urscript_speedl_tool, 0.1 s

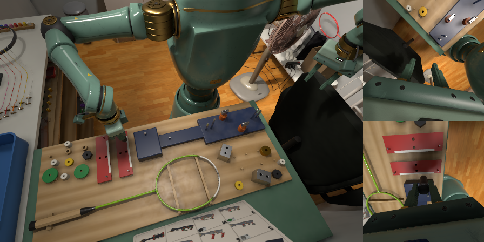R -206 590 276, 0 100 0, -44 0 90, 26. L 463 431 402, 1 100 0, -72 1 69, 42. Base. Camera 733, 3 87 49, 100 -3 0

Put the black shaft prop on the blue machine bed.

speedl(in_tool([-0.229, -0.074, -0.012, 0.00, 0.00, 0.00]), a=5) # right
rq_move(255) # right
speedl(in_tool([0.000, 0.000, 0.000, 0.00, 0.00, 0.00]), a=5) # left
rq_move(157) # left
set_base([0.000, 0.000, 0.00])
